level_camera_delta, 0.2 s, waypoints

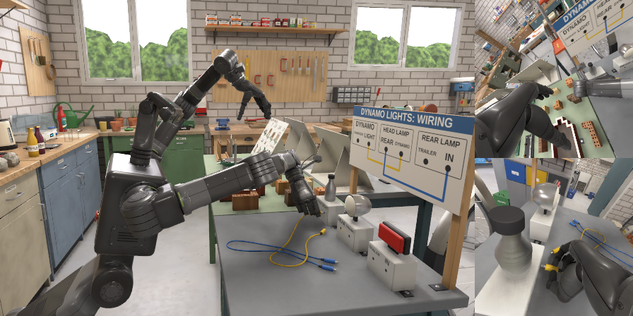R 277 438 1017, 38 93 -1, -1 -1 -100, 1, tips 18 35 106, 20 57 108, 6 45 63, -10 43 56, -22 42 51. L 63 100 1158, 0 100 0, -94 0 -34, 96, tips 15 12 123, 21 -106 124, 4 -106 125, -13 -107 122, -28 -104 102. Base. Camera 468, 0 22 98, 100 0 0

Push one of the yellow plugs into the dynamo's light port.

R504500500500500500499t501510495i501491496m500500500r500500500l500500501 L500500500500500500500 B500500500
